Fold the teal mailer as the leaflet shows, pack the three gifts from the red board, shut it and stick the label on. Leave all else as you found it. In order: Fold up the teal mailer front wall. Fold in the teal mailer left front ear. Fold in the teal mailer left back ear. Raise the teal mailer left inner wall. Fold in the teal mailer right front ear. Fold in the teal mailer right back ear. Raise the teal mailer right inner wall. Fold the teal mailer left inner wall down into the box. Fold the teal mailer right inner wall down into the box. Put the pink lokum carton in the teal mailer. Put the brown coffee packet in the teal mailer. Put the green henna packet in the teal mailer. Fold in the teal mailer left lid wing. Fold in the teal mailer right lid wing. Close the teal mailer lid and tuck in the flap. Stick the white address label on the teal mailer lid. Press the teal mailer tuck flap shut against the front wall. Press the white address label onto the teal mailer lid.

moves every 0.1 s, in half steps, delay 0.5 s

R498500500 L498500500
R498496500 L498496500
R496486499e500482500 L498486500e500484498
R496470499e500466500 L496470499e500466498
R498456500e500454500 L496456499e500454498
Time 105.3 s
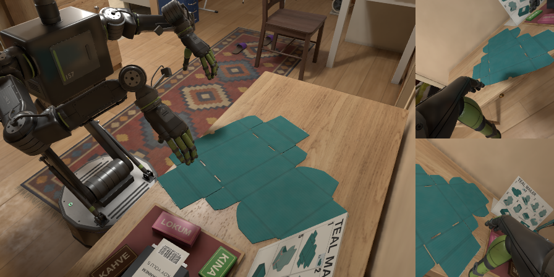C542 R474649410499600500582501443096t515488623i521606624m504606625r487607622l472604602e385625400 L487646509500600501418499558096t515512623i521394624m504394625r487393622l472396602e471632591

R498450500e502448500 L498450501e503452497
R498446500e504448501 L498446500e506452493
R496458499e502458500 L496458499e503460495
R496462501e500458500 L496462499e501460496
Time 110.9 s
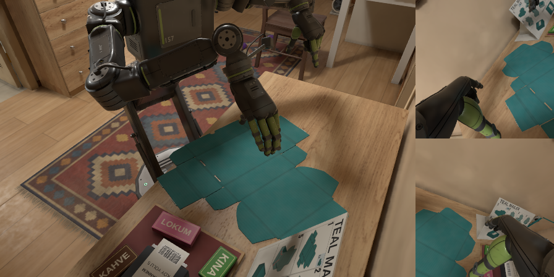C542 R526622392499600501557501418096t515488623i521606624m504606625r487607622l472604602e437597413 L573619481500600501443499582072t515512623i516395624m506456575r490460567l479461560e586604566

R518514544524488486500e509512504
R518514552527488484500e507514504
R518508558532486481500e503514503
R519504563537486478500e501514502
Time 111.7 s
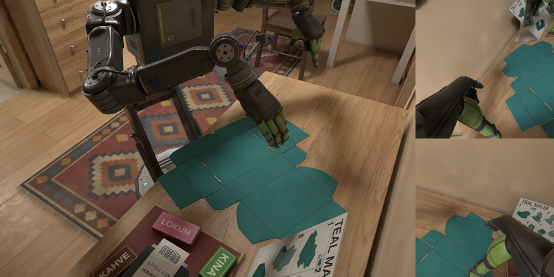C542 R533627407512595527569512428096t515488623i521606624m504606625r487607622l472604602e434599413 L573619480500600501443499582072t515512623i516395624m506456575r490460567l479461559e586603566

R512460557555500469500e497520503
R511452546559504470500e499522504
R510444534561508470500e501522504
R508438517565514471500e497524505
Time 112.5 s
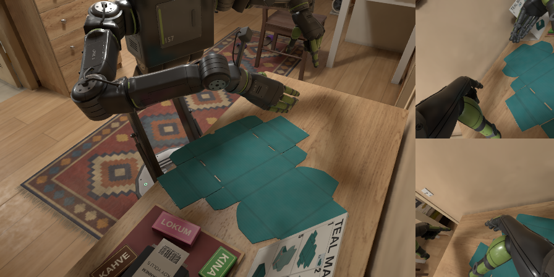C542 R543614434540541582582525448096t515488623i521606624m504606625r487607622l472604602e427604412 L573619481500600501443499582072t515512623i516395624m506456575r490460567l479461559e586604566

R499460423592536488500e508532508
R498474413599536492500e512532509
R494498403604536496500e512532509
R489522398606538498500e513526507
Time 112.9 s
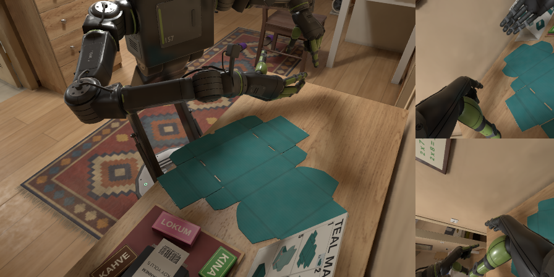C542 R546598431556489582579535450096t515488623i521606624m504606625r487607622l472604602e422606413 L573619480500600501443499582072t515512623i516395624m506456575r490460567l479461559e586604566

R482552400605538502500e513526507
R475576411601536507500e513524507
R469600426602536512500
R464616445599536515500
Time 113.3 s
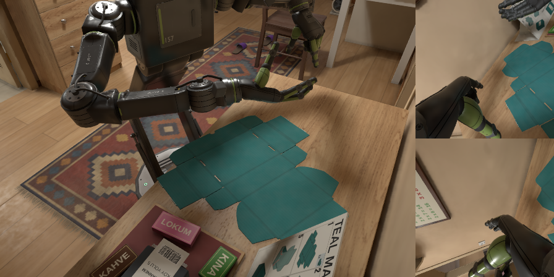C542 R547590411571441538570561463096t515488623i521606624m504606625r487607622l472604602e418610413 L573619480500600501443499582072t515512623i516395624m506456575r490460567l479461559e586604566

R459628467596536518500e511512505
R453630488594534520500
R454622511594534518500
R456602528596538512500
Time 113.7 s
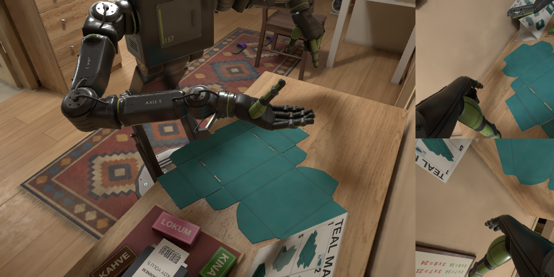C542 R543603387575442468561579500096t515488623i521606624m504606625r487607622l472604602e417615415 L573619480500600501443499582072t515512623i516395624m506456575r490460567l479461559e586604566

R462580544599540509500
R466562559597540508500
R468546570592540511500
R468536576585536514500e531502500
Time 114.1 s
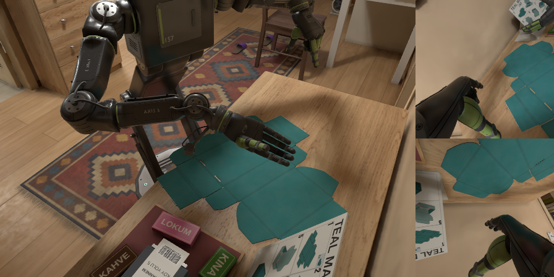C542 R534632379564493424557572541096t515488623i521606624m504606625r487607622l472604602e415618416 L573619480500600501443499582072t515512623i516395624m506456575r490460567l479461559e586604566

R469524579578532516500
R471514579570528518500
R472506576562524518500
R472500569555520518500
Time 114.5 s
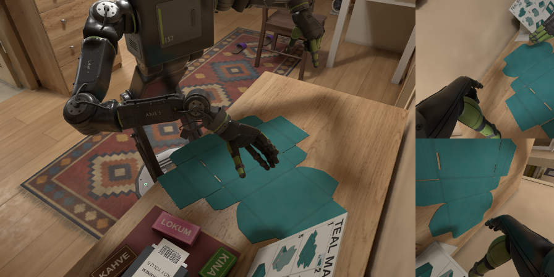C542 R525650390538554425568538562096t515488623i521606624m504606625r487607622l472604602e415620417 L573619480500600501443499582072t515512623i516395624m506456575r490460567l479461559e586604566

R472494561547516518500
R476492554539512518500
R480490546531510514500
R482490537526508513500
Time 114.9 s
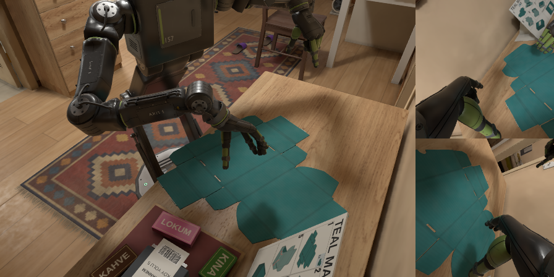C542 R518656407515590460580513559096t515488623i521606624m504606625r487607622l472604602e418620417 L573619480500600501443499582072t515512623i516395624m506456575r490460567l479461559e586604566

R485494527520504509500
R489494518513502505500
R493498511505502503500
hold
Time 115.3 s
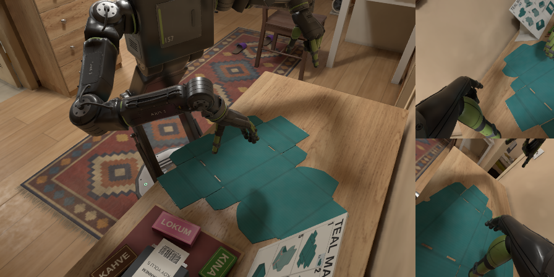C542 R512655421499600491585506553096t515488623i521606624m504606625r487607622l472604602e419621417 L573619480500600501443499582072t515512623i516395624m506456575r490460567l479461559e586604566

hold
hold
R496500501
R498504501t500503501i500497501m500496500r500497500l500498501 L496502501t500497501i500503501
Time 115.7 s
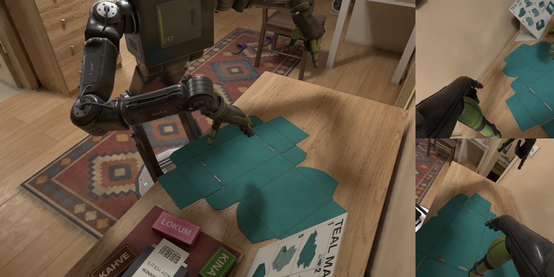C542 R510653427493600504586504550096t515488623i521606624m504606625r487607622l472604602e419621418 L573619480500600501443499582072t515512623i516395624m506456575r490460567l479461559e586604566

R505536505t500512501i500488501m500488500r500488500l500491505 L474532495498500500500t500488501i500511501
R516576510m500488500r500488500l500492504 L445570488497500497500i500511501
R521602507t500512500i500488500m500488500r500489500l501493503 L430594484497500497500t500489500i500513496
R518606503t500506501i500498500m500498500l501495502 L426596483494498499500t500491496i499513489
R508596500t500503500i500498500m500498500r500498500l500498501 L426594483494498499500t500489490i500514483
R501580502t500509500i500496500m500498500r500498500 L426596483495500497500t500488483i500508488
R497554503t501521499i500489500m500494500 L428596484495500497500t501491486i501503493
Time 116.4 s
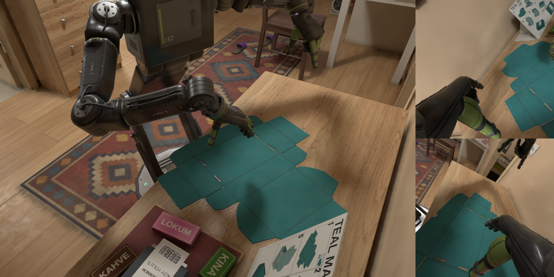C542 R510656427493600504586504550095t515492624i521601626m504602625r488602622l472602604e420623418 L571622480500600501443500582066t515508624i516399625m506456575r490460567l479461559e586605566

R494534507t500501500i500499500m500499500 L428596484495500497500t500496492i500501498
R492522506t500493500m500499500 L428596484t499498500i500503499m500500499r500500499
R490524508 L428596484497498497500t500499499i500501499e454566463
R490524508m500502501 L421588494497498497500e451560467
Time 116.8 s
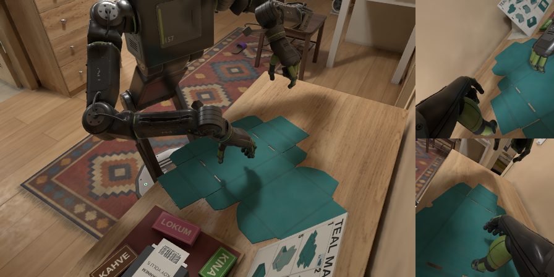C542 R515677428492600504586505550074t515503625i521592626m504593625r488592622l473591609e423631423 L556642476502600497443503582040t515493621i515419615m506456575r490460567l479461559e583618559

R490524506 L411578508i500499500e447558472
Ri500502500m501503502 L403562525
L400548536
L430528530
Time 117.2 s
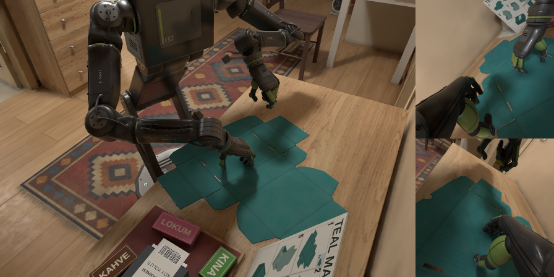C542 R515685428494600504587503550063t515510625i521587626m504588624r488590622l472592608e422635425 L541662472503600494443507582030t516484608i516423608m506456575r490460566l479461559e574635552

Ri501503500m501504503 L474510514
hold
Rm502504503 L502502500
hold
